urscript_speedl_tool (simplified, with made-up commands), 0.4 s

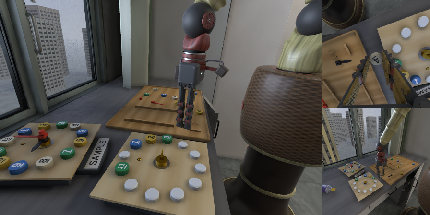R 93 232 461, 1 100 1, -46 1 -89, 31. Base. Camera 334, 2 39 92, 100 -5 0

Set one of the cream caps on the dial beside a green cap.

speedl(in_tool([0.040, 0.121, 0.016, 0.01, 0.00, 0.84]), a=5)
rq_move(200)
set_base([0.000, 0.000, 0.000])
